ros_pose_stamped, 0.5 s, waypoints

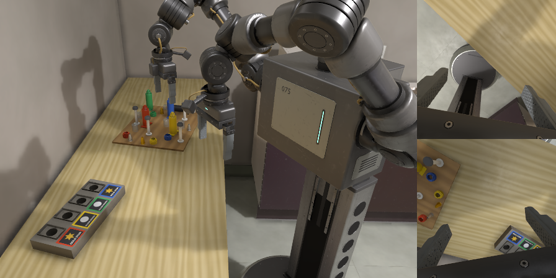R 362 -423 312, -1 0 -100, 0 100 0, 110. L 394 -42 313, -1 0 -100, 0 -100 0, 110. Base. Camera 789 575 742, -45 -74 -49, -86 51 1
right_pose: {position: {x: 0.3617, y: -0.4225, z: 0.3121}, orientation: {x: 0.000, y: -1.000, z: 0.001, w: 0.005}}
right_gripper: {position: 0.1100}
left_pose: {position: {x: 0.3942, y: -0.0423, z: 0.3130}, orientation: {x: 1.000, y: 0.001, z: -0.005, w: 0.001}}
left_gripper: {position: 0.1100}
base: {forward: 0.0000, left: 0.0000, turn_left: 0.000}

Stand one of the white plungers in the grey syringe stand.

right_pose: {position: {x: 0.3513, y: -0.4251, z: 0.3147}, orientation: {x: 0.000, y: -1.000, z: 0.000, w: 0.000}}
left_pose: {position: {x: 0.3838, y: -0.0450, z: 0.3162}, orientation: {x: 1.000, y: 0.000, z: 0.000, w: 0.000}}
base: {forward: 0.0038, left: 0.0000, turn_left: 0.010}
